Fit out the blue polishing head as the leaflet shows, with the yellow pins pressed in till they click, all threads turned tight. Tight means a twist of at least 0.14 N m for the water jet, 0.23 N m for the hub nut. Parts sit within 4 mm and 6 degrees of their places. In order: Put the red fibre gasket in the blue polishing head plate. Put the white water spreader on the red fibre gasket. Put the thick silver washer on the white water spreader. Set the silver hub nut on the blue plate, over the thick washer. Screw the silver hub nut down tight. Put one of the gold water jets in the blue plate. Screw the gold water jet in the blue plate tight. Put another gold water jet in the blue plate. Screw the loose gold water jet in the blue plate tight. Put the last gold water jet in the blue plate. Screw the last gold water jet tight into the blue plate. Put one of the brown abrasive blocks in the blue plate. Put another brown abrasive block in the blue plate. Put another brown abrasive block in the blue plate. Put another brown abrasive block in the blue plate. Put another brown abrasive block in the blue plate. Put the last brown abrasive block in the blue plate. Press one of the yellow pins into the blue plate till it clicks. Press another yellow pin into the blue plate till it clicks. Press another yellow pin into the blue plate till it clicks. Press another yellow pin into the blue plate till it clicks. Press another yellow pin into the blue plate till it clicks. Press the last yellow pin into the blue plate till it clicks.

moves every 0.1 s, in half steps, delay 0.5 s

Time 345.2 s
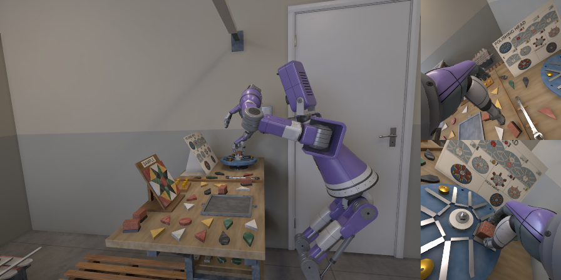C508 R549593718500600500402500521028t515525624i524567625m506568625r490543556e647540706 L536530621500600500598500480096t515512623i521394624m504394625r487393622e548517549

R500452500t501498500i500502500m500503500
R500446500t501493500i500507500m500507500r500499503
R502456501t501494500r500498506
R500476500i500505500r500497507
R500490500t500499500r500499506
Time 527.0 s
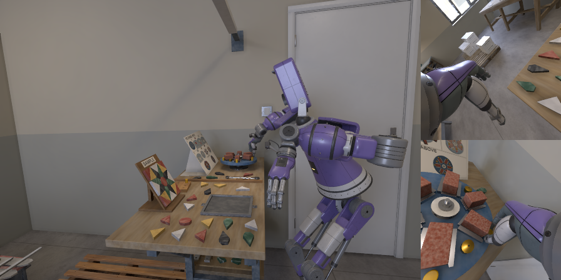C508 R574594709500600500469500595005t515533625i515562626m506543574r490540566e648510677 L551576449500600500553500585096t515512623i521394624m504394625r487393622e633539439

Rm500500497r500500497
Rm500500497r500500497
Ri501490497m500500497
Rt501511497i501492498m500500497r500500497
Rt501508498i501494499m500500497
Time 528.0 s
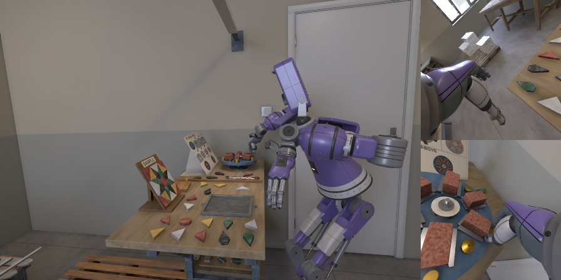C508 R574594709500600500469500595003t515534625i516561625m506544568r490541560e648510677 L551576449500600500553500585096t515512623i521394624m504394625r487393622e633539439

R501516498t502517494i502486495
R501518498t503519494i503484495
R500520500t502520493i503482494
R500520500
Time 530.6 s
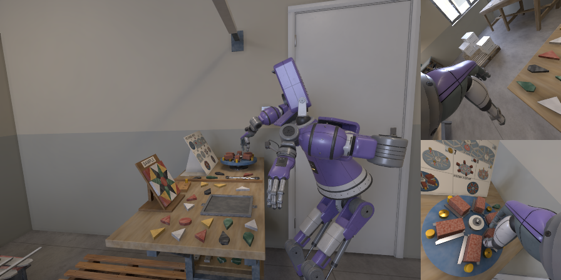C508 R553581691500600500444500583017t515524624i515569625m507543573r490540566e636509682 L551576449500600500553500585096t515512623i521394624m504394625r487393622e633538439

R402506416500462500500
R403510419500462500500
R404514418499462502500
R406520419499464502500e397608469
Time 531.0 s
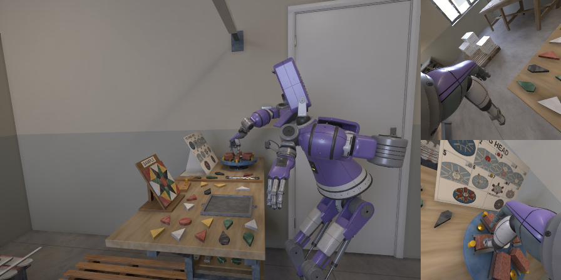C508 R533581673500600500423500564017t515524624i515569625m507543574r490540566e617519688 L551576449500600500553500585096t515512623i521394624m504394625r487393622e633538439

R406524419499464502500e397590455
R403526415502462501500e400574444
R403528415502462501500
R404526418499462502500
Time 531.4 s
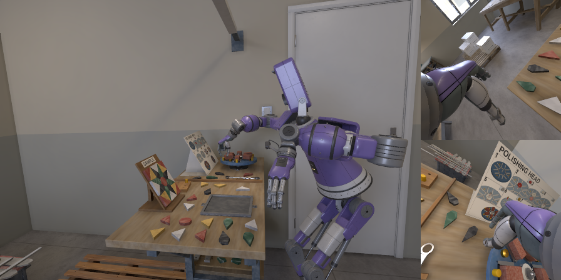C508 R512583656501600500409501541017t515524624i515569625m507543574r490540566e595541689 L551576449500600500553500585096t515512623i521394624m504394625r487393622e633538439

R404528418499462502500
R406528419500462503500
R407528420500464503500
R413524426500466503500
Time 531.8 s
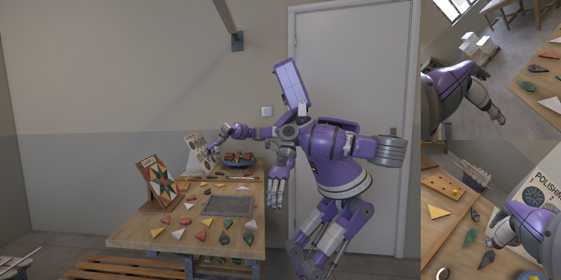C508 R493587639501600500401501515017t515524624i515569625m507543574r490540566e574557677 L551576449500600500553500585096t515512623i521394624m504394625r487393622e633539439

R424520437499472502500
R443516452498478503500
R461512468499486504500
R479506488500494503500
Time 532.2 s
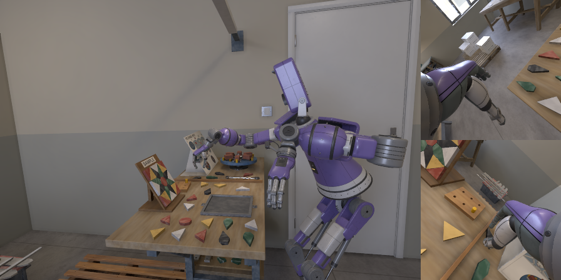C508 R473593621501600500401501487017t515524624i515569625m507543574r490540566e557564660 L551576449500600500553500585096t515512623i521394624m504394625r487393622e633539439

R492502497
hold
hold
R499518502
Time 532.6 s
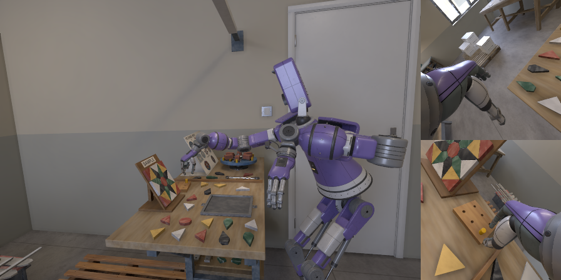C508 R459597609501600499405501469017t515524624i515569625m507543574r490540566e548563646 L551576449500600500553500585096t515512623i521394624m504394625r487393622e633539439

R499538502
R499546502
R499536502
R500520500
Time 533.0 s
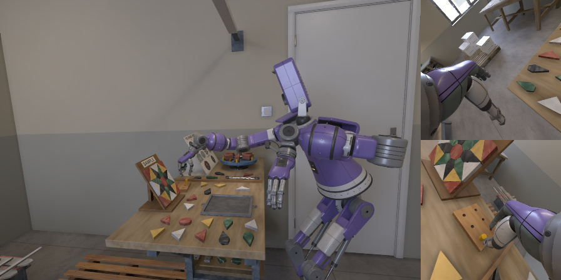C508 R457598608500600500406500467017t515524624i515569625m507543574r490540566e547563645 L551576449500600500553500585096t515512623i521394624m504394625r487393622e633539439

R500508500
hold
hold
Rt500506500i500496500
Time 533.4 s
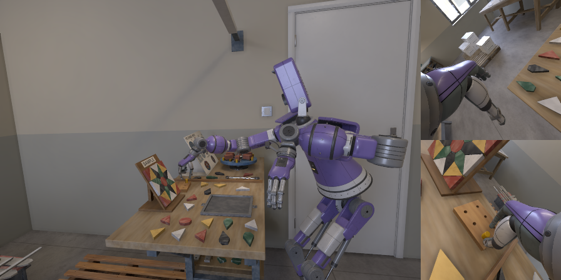C508 R457605608500600500406500467017t515524624i515569625m507543574r490540566e548566644 L551576449500600500553500585096t515512623i521394624m504394625r487393622e633539439

hold
Rt500505500i500496500
Rt500505500i500496500
Rt500505500i500496500
Rt500505500i500495500
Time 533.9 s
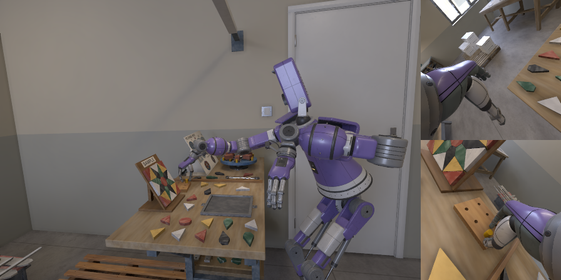C508 R457606608500600500406500467015t515526625i515569625m507543574r490540566e548567644 L551576449500600500553500585096t515512623i521394624m504394625r487393622e633539439

Rt500501500i500495500
Rt500501500i500499500
Rt501508497i501494498m500500499r500500499
Rt502515495i502489496m500500497r500500497
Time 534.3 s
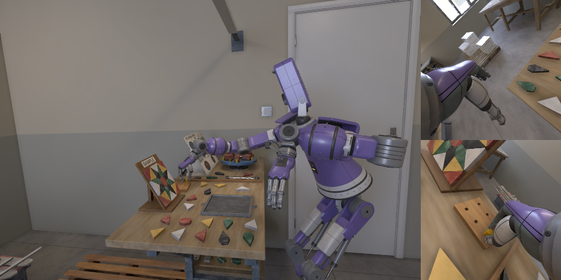C508 R457606608500600500406500467006t515533625i515563625m507543574r490540566e548567644 L551576449500600500553500585096t515512623i521394624m504394625r487393622e633539439

Rt502519493i503484494
Rt502517494m500500497r500500497
Rm500500497r500500497
Rm500500497
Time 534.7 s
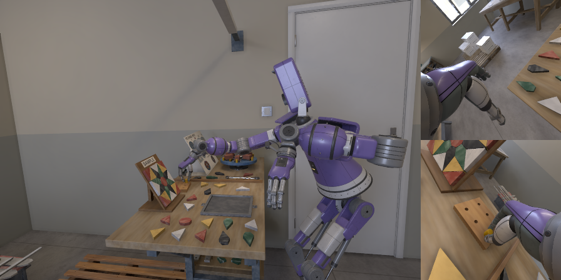C508 R457606608500600500406500467004t515534625i515561625m507543574r490540566e548567644 L551576449500600500553500585096t515512623i521394624m504394625r487393622e633539439

Rm500500497r500500497
hold
Ri502484494m500500497r500501497
R500498500
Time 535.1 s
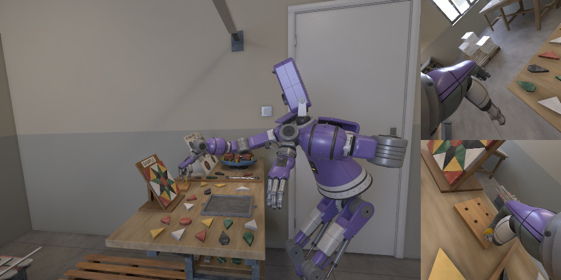C508 R457606608500600500406500467002t515535624i516561625m507543570r490541562e548567644 L551576449500600500553500585096t515512623i521394624m504394625r487393622e633539439

R500492500m500500497r500501498
R500486500
R500480500
R502466501m500501498r500501499e497480508
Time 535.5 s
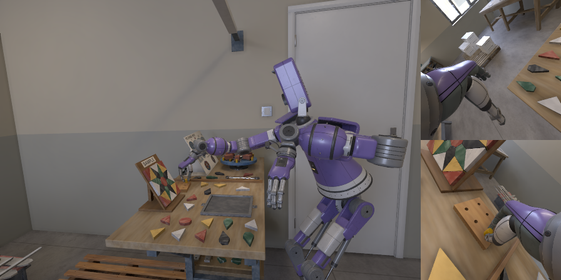C508 R457606608500600500406500467002t515535624i516561625m507543567r490541558e548567644 L551576449500600500553500585096t515512623i521394624m504394625r487393622e633539439

R507446505500504500500
R524438524500518500500
R554448552500540500500
R578458580501560498500
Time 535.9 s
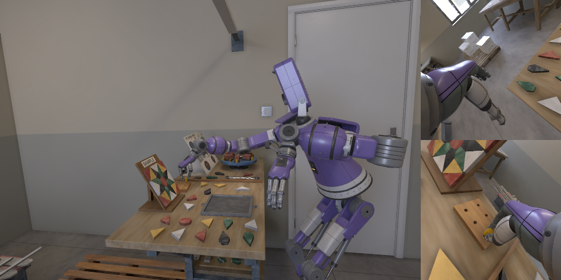C508 R457604608500600500406500467002t515535624i516561625m507544564r490542556e548566644 L551576449500600500553500585096t515512623i521394624m504394625r487393622e633539439

R588468587501566498500
R592472592500570500500
R593474590498570499500
R591474589500570497500e553478557
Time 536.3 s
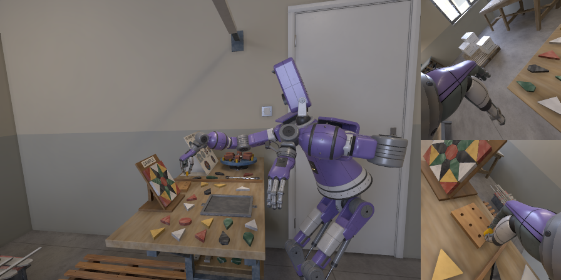C508 R462593613499600500402499481002t515535624i516561625m507545563r490543556e551562652 L551576448500600500553500585096t515512623i521394624m504394625r487393622e633538439

R590474591500570497500e549474549
R592474592501572498500e549472545
R592474592500570497500
R582474599500572497500
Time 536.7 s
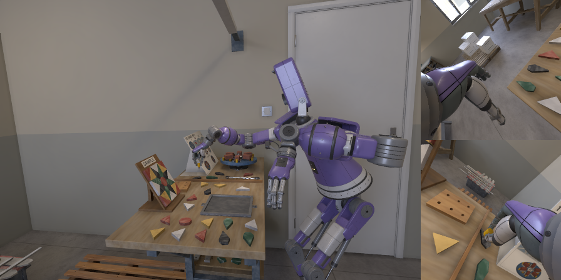C508 R481586632499600500404499529002t515535624i516561625m507545563r490543556e563561668 L551576449500600500553500585096t515512623i521394624m504394625r487393622e633538439

R563478608500574497500
R545484620501578496500e527460521
R532492628500576497500e523450519
R527496632501576498500e523450516
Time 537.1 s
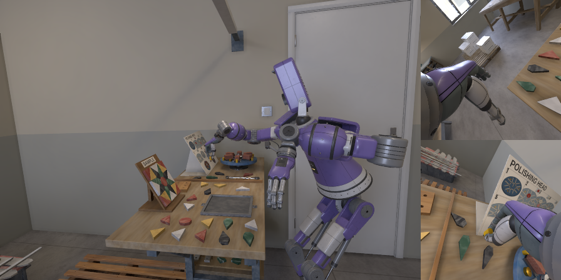C508 R500580651499600500431499572002t515535624i516561625m507545563r490543556e575555678 L551576449500600500553500585096t515512623i521394624m504394625r487393622e633538439

R527500632501576498500e509454509
R528500630501576498500e500464503
R526500626502574501500e490472498
R526504626502574501500e475482490
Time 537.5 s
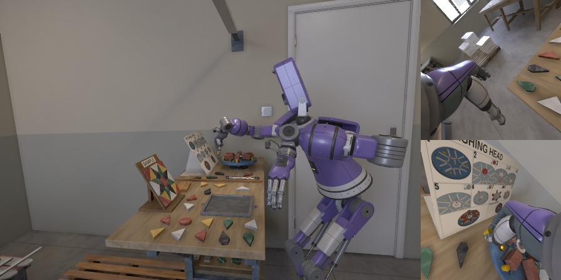C508 R510577675500600500477500597002t515535624i516561625m507545563r490543556e581547683 L551576449500600500553500585096t515512623i521394624m504394625r487393622e633539439

R524508619503570500500e462490481
R524526588501554498500
R522546542503530500500
R520558507503512500500
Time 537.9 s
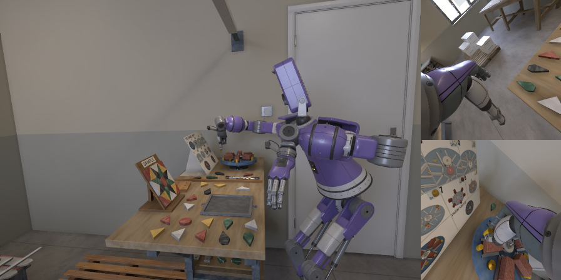C508 R516577702500600499532501595002t515535624i516561625m507545563r490543556e582539684 L551576449500600500553500585096t515512623i521394624m504394625r487393622e633538439

R515552493
R509538491
R502518494
hold
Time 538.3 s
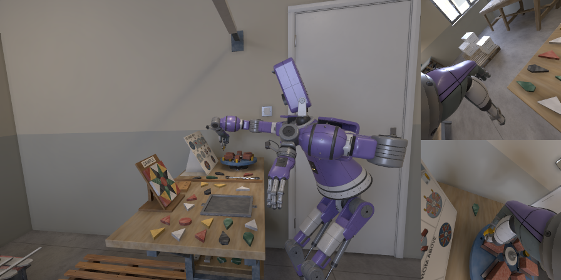C508 R521582720500600499565500576002t515535624i516561625m507545563r490543556e577539681 L551576449500600500553500585096t515512623i521394624m504394625r487393622e633539439

hold
hold
R503502500
hold
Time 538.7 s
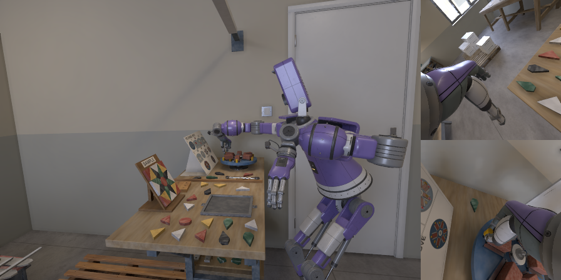C508 R523590719500600500567500575002t515535624i516561625m507545563r490543556e579541683 L551576449500600500553500585096t515512623i521394624m504394625r487393622e633538439

R503506500
R501510498
R500514500
R500512500
R500510500
hold
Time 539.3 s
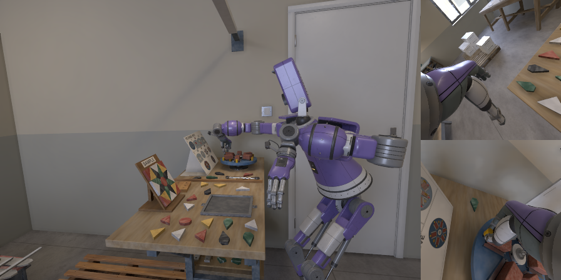C508 R523590719500600500566500575002t515535624i516561625m507545563r490543556e580542683 L551576449500600500553500585096t515512623i521394624m504394625r487393622e633538439

Rt501515495
hold
hold
R497504500
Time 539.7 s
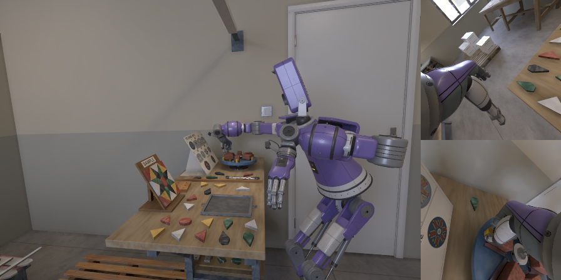C508 R524592719500600500567500575002t515536624i515561625m507545563r490543556e580542683 L551576448500600500553500585096t515512623i521394624m504394625r487393622e633538439

R497502500
hold
hold
hold
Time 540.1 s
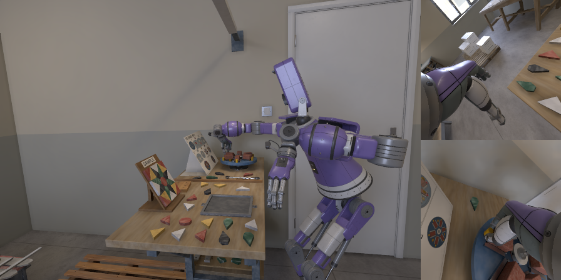C508 R524592719500600500567500575002t515536624i515561625m507545563r490543556e580542683 L551576448500600500553500585096t515512623i521394624m504394625r487393622e633538439

R499502502
R499502504
hold
R497500500
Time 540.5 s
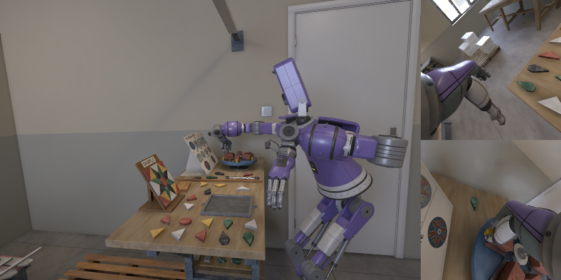C508 R524592719500600500567500575002t515536624i515561625m507545563r490543556e580542683 L551576449500600500553500585096t515512623i521394624m504394625r487393622e633539439

R495500497
hold
R498502496
R499502494
